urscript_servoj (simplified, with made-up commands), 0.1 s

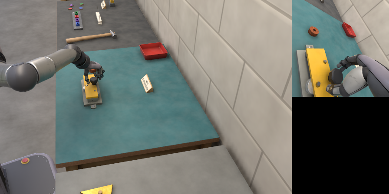R joints 146 65 34 128 79 47 -134, 458 -169 70, 0 0 -100, 96 28 0, 46, tips 13 10 104, 20 69 105, 5 68 105, -8 34 56. Torso joints 691. Base. Camera 137 -1276 830, 37 70 -60, 89 -46 1
servoj([2.5544, 1.1400, 0.5942, 2.2258, 1.3752, 0.8220, -2.3357])
rq_move(109)
set_thumb([0.013, 0.010, 0.104])
set_index([0.020, 0.069, 0.105])
set_middle([0.005, 0.068, 0.105])
set_ring([-0.008, 0.034, 0.056])
set_torso([0.691])
set_base([0.000, 0.000, 0.0000])

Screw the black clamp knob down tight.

servoj([2.5543, 1.1561, 0.5906, 2.2127, 1.4185, 0.7958, -2.4370])
